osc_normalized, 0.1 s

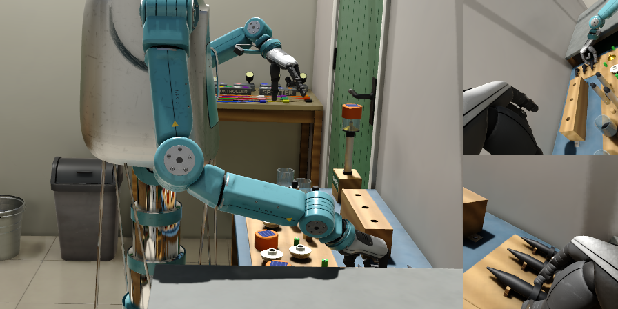R 461 -308 790, 11 34 -93, 99 1 12, 13, tips 15 26 124, 15 63 125, 6 44 69. L 344 293 1063, 17 -20 -97, -60 75 -26, 72, tips 15 12 123, 15 -105 124, 6 -44 74. Base. Camera 134 -1652 1404, 3 97 -26, 100 -2 3

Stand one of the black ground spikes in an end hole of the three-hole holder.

[0.000, 0.000, 0.037, 0.000, 0.000, 0.000, 1.00, 0.000, 0.000, 0.000, 0.000, 0.000, 0.000, 0.000, 0.000, -0.009, 0.000, 0.000, 0.000, 0.000, 0.000, 0.000, -0.50, 0.000, 0.000, 0.000, 0.000, 0.000, 0.000, 0.000, 0.000, 0.000, 0.000, 0.000, 0.000]
